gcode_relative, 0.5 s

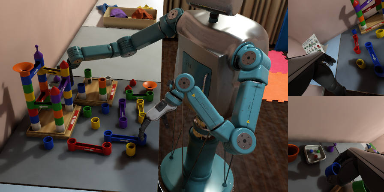R 570 -502 805, 1 0 -100, -7 -100 0, 32, tips 15 22 124, 22 70 126, 4 69 125. L 462 167 916, 0 0 -100, -100 0 0, 96, tips 15 12 123, 21 -106 124, 4 -106 125. Base. Camera 960 863 1663, -44 -69 -57, -86 51 4

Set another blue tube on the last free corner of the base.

T1 G91 G1 X-9.3 Y22.4 Z73.9 A0.0 B0.1 C15.0 S16.9
T1 M100 (thumb) 0.2 6.6 -2.0
T1 M100 (index) -0.6 -4.4 -1.1
T1 M100 (middle) -0.3 -1.5 -0.4
